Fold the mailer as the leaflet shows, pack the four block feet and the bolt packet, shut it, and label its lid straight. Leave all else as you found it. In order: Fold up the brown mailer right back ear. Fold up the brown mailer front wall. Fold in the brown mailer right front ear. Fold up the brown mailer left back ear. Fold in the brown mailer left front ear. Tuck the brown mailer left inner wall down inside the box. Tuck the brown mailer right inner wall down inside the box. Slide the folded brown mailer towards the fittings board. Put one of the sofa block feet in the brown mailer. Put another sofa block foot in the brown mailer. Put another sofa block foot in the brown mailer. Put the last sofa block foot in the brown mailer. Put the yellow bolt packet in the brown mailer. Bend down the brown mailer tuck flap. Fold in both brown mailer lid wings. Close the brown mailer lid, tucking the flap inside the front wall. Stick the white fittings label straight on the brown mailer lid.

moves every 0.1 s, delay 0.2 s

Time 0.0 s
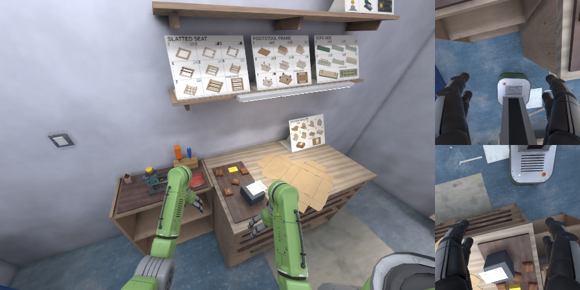C537 R555668319500600500401500488126t518426647i518574647m482574647r482426647e549632247 L463676345500600500599500512126t518574647i518426647m482426647r482574647e455640273 E493537

R500499499 L500499499
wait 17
Lt500499500i500501500m500501500r500499500
R499500500t500506500i500494500m500494500r500506500 L499499500t500494500i500506500m500506500r500494500
R499500501t500512500i500489500m500489500r500511500 L499499501t500489500i500511500m500511500r500489500
Rt500511500i500489500m500489500r500511500 Lt500492503i500512504m500512504r500488504
R500499500t500509499i500490499m500490499r500510499 L500500500t500501500i500500499m500500499r500500499
Rt500506500i500489500m500489500r500511500 Lt500500499i500501499m500501499r500499499
Rt500505500i500489500m500489500r500511500 Lt500500498i500499498m500499498r500501498
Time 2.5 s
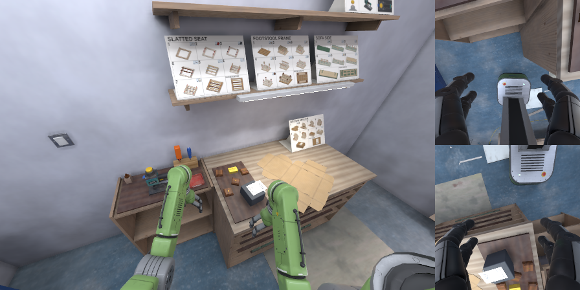C537 R555669320500600500401500488110t518437647i518563647m482563647r482437647e549632248 L463675345500600500599500512113t518565647i518436648m482436648r482564648e455640273 E493537

Rt500505500i500488500m500488500r500512500 Lt500497499i500501499m500501499r500499499
Rt500507500i500489498m500489498r500511498 Lt500489502i500516502m500516502r500484502
R499499498t500508500i500489493m500489493r500511493 L499498498t500498500i500501500m500501500r500499500
Rt500508500i500488487m500488487r500512487 L499498497
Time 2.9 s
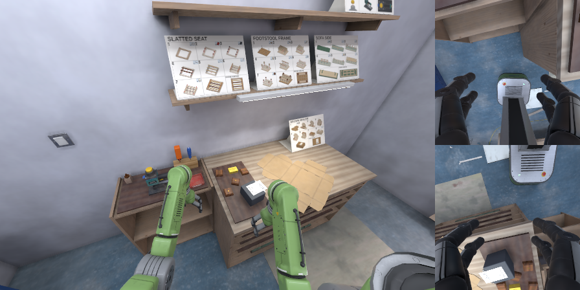C537 R555668320500600500401500488090t518444647i518550647m482550647r482450647e549632248 L463676346500600500599500512112t518565647i518436647m482436647r482564647e455640274 E493537

Rt500509497i500488486m500488486r500512486
Rt500509494i500489491m500489491r500511491
Rt500509491i500489496m500489496r500511496 Lt500501500
Rt500510488i500490499m500490499r500510499
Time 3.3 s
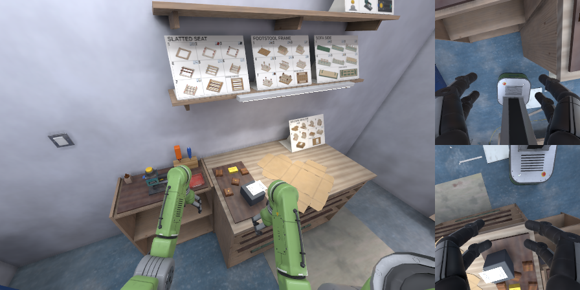C537 R555668320500600500401500488063t518455646i518534635m482534635r482466635e549632248 L463675345500600500599500512107t518562647i518439647m482439647r482561647e455640273 E493537

Rt500511489i500494499m500494499r500506499
Rt500509494i500494500m500494500r500506500
Rt500507498
Rt500505500
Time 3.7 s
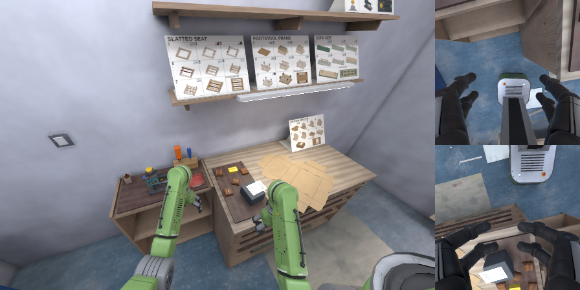C537 R555668320500600500401500488038t518468633i518523631m482523631r482477631e549632248 L463675345500600500599500512109t518563647i518438647m482438647r482562647e455640273 E493537

Rt500505500 B502500505
Rt500503499i500499499m500499499r500501499 B507500517
Rt500504499i500495498m500495498r500505498 B513500532
R499500501t500503500i500501500m500501500r500499500 B518499545
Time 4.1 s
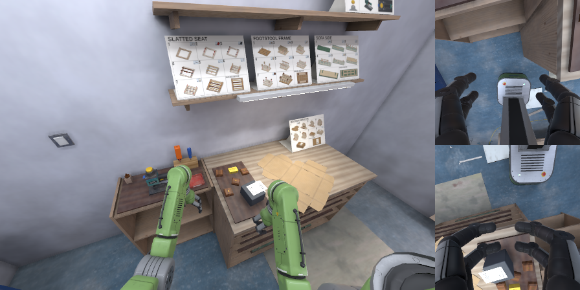C537 R555668320500600500401500488026t518476631i518519631m482519631r482481631e549632248 L462675345500600500599500512109t518563647i518438647m482438647r482562647e455640274 E493537

B522499556
Ri500503501m500503501r500498501 B526500564
Rt500501500i500501500m500501500r500499500 B528501569
B528500571
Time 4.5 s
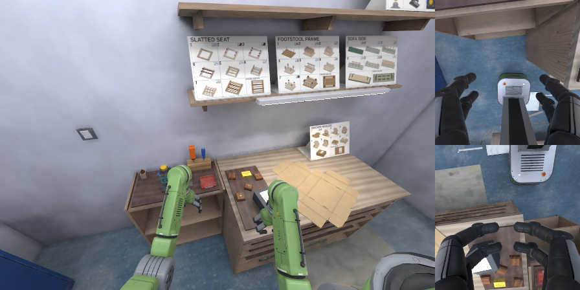C537 R555668320500600500401500488022t518480631i518518630m482518630r482482630e549632249 L462675346500600500599500512109t518563647i518438647m482438647r482562647e455640274 E493537

B526500569
B524500563
B521500554
B517500542
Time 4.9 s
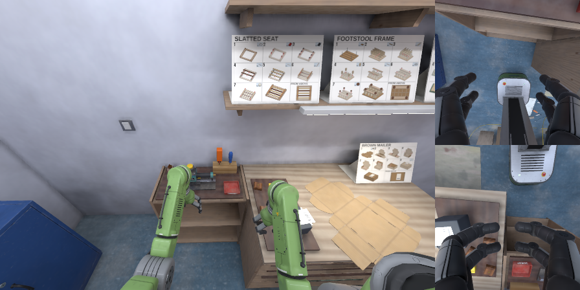C537 R555668319500600500401500488022t518481631i518519630m482519630r482481630e549632247 L463676345500600500599500512109t518563647i518438647m482438647r482562647e455640272 E493537

B512500529
B506500514
B499496504
B493485501
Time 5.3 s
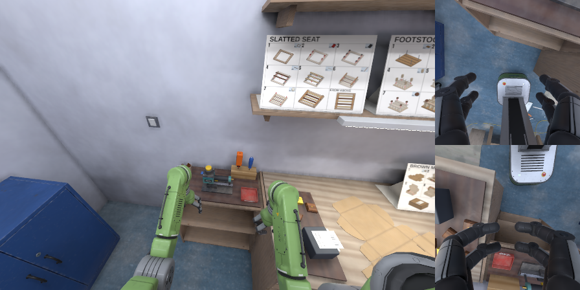C537 R555668319500600500401500488022t518481631i518519630m482519630r482481630e550632246 L463676344500600500599500512109t518563647i518438647m482438647r482562647e455640272 E493537

B488472502
B484461504
B481453505
B480449505
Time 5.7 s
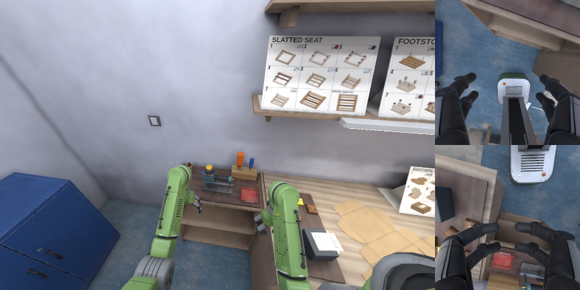C537 R557668319501600500401501488022t518481631i518519630m482519630r482481630e553632247 L464676345501600500599499512109t518563647i518438647m482438647r482562647e459640272 E493537

B480449505
B481453505
B484460504
B488471503
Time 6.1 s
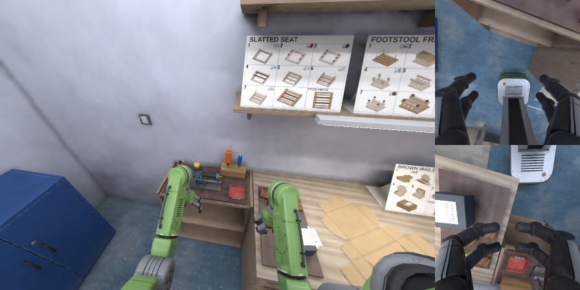C537 R555668320500600500401500488022t518481631i518519630m482519630r482481630e548632248 L462675345500600500599500512109t518563647i518438647m482438647r482562647e454640273 E493537

B493484502
hold
hold
B500500500
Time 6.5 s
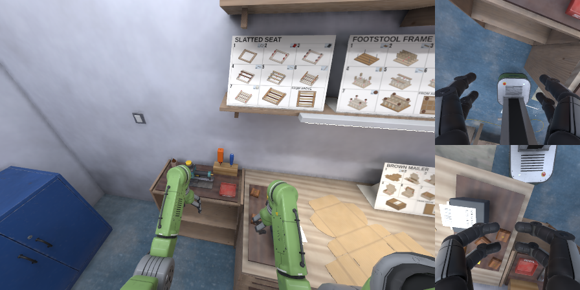C537 R554668320499600500401499488022t518481631i518519630m482519630r482481630e546632249 L461675346499600500599501512109t518563647i518438647m482438647r482562647e452640274 E493537

B499498500
B499496500
B498495500
B498494501
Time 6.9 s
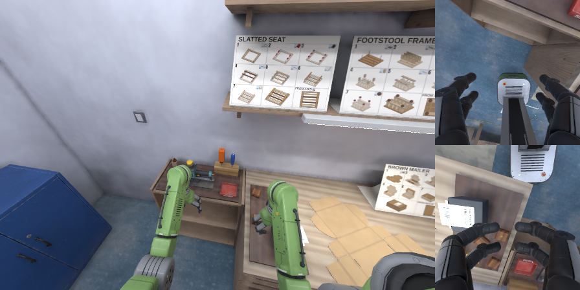C537 R556668320500600500401500488022t518481631i518519630m482519630r482481630e551632247 L463676345501600500599500512109t518563647i518438647m482438647r482562647e457640273 E493537

B498494501
B497494501
B497494500
B497493501
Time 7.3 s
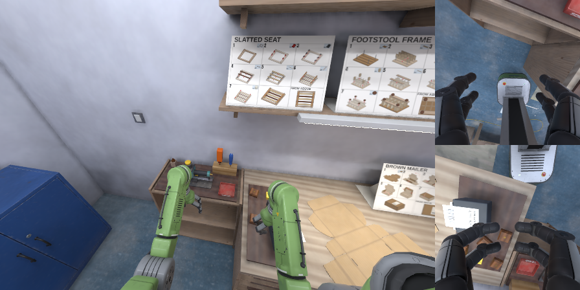C537 R555668320500600500401500488022t518481631i518519630m482519630r482481630e548632248 L462675345500600500599500512109t518563647i518438647m482438647r482562647e454640274 E493537

B497492501
B496491501
B496491501
B496491501
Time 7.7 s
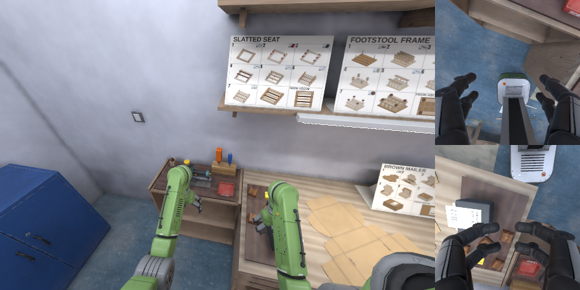C537 R556668320500600500401500488022t518481631i518519630m482519630r482481630e550632247 L463675345500600500599500512109t518563647i518438647m482438647r482562647e456640273 E493537

B496490501
B496490501
B496490501
B496491501
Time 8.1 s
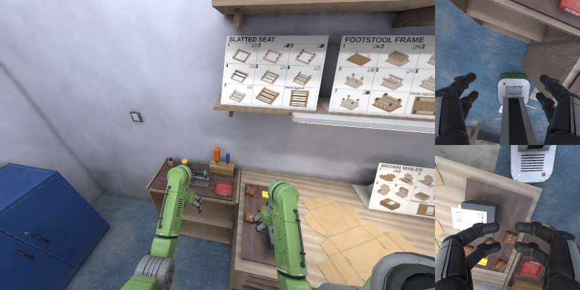C537 R555668320500600500401500488022t518481631i518519630m482519630r482481630e549632248 L463675345500600500599500512109t518563647i518438647m482438647r482562647e455640273 E493537

B496491501
B496490501
B496490501
B497491501
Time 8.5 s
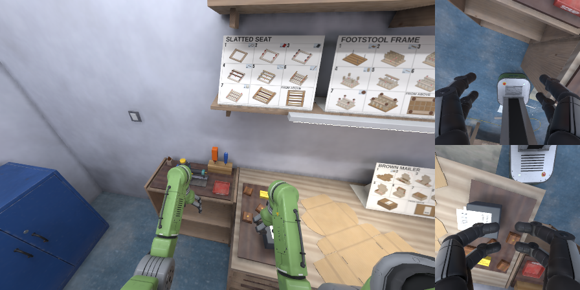C537 R555668320500600500401500488022t518481631i518519630m482519630r482481630e549632248 L462675345500600500599500512109t518563647i518438647m482438647r482562647e455640273 E493537

B497491501
B496491501
B496492500
B497493500
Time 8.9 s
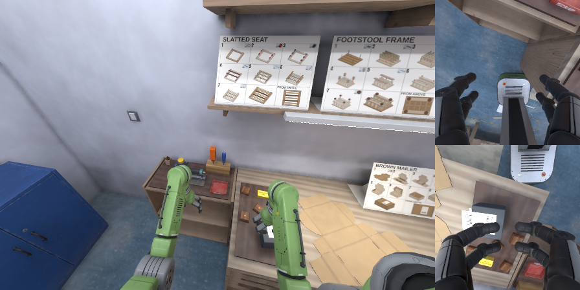C537 R555668320500600500401500488022t518481631i518519630m482519630r482481630e549632248 L462675345500600500599500512109t518563647i518438647m482438647r482562647e455640273 E493537

B497493501
B497494502
B497495501
B497495501
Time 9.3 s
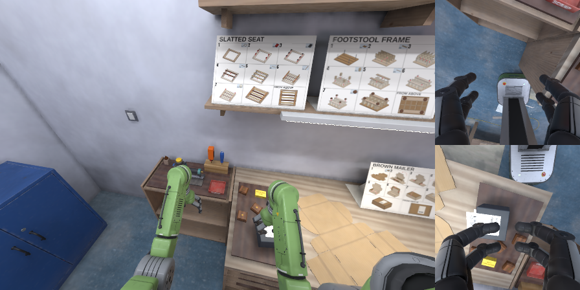C537 R555668320500600500401500488022t518481631i518519630m482519630r482481630e549632247 L462675345500600500599500512109t518563647i518438647m482438647r482562647e455640273 E493537

B498496501
B498497501
B498498500
hold
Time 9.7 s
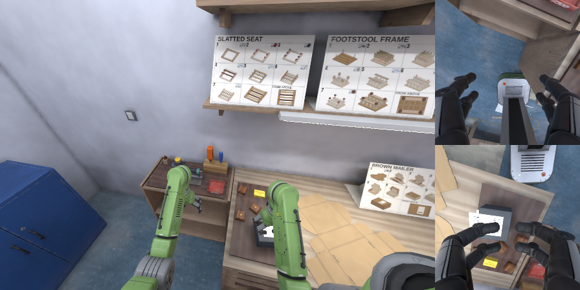C537 R555668319500600500401500488022t518481631i518519630m482519630r482481630e549632247 L462675345500600500599500512109t518563647i518438647m482438647r482562647e455640272 E493537

hold
hold
hold
hold
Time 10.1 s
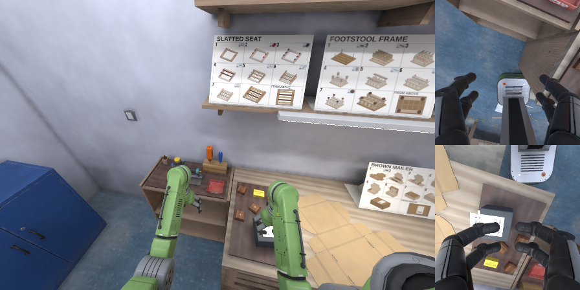C537 R555668319500600500401500488022t518481631i518519630m482519630r482481630e548632246 L462675344500600500599500512109t518563647i518438647m482438647r482562647e454640272 E493537

hold
hold
hold
hold
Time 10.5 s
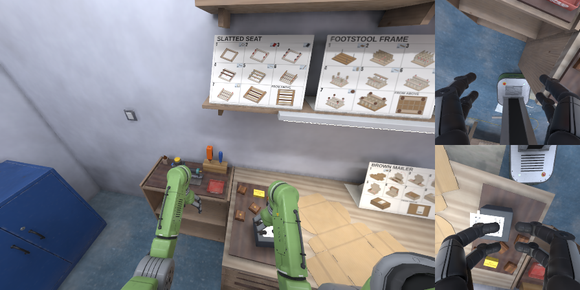C537 R555668319500600500401500488022t518481631i518519630m482519630r482481630e548632246 L462675344500600500599500512109t518563647i518438647m482438647r482562647e454640272 E493537

hold
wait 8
B499498497
B497490485
B494477468
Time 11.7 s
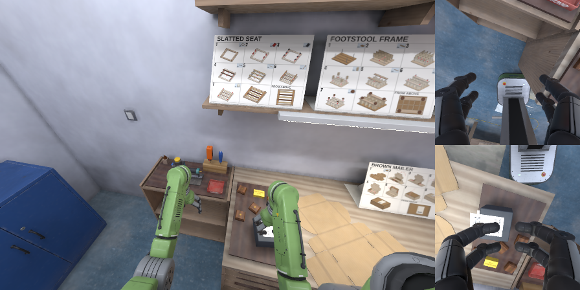C537 R555668319500600500401500488022t518481631i518519630m482519630r482481630e548632246 L462675344500600500599500512109t518563647i518438647m482438647r482562647e454640272 E493537

B490466452
B488459442
B488458440
B490461445
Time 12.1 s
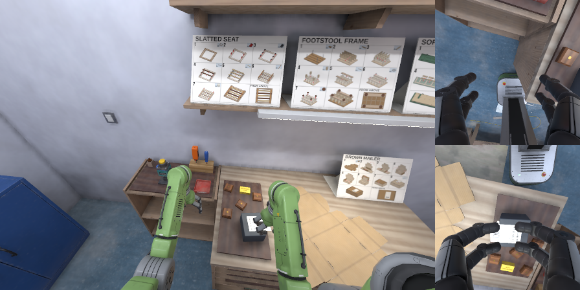C537 R557668319501600500401501488022t518481631i518519630m482519630r482481630e550632248 L465676345501600500599499512109t518563647i518438647m482438647r482562647e455640272 E493537

B492469456
B495482474
B499494491
B501497500
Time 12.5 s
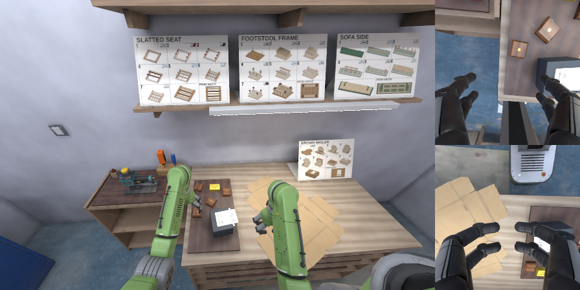C537 R553669320499600500401499488022t518481631i518519630m482519630r482481630e543632248 L460675345499600500599501512109t518563647i518438647m482438647r482562647e449640272 E493537

B501492501
B501484500
B502477499
B503471499
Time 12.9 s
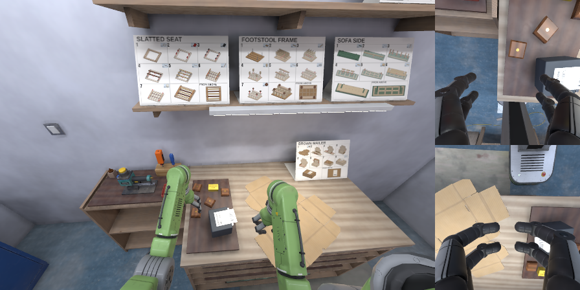C537 R557668320501600500401501488022t518481631i518519630m482519630r482481630e552632248 L464676345501600500599499512109t518563647i518438647m482438647r482562647e458640274 E493537

B503466499
B504460501
B504455498
B504451496
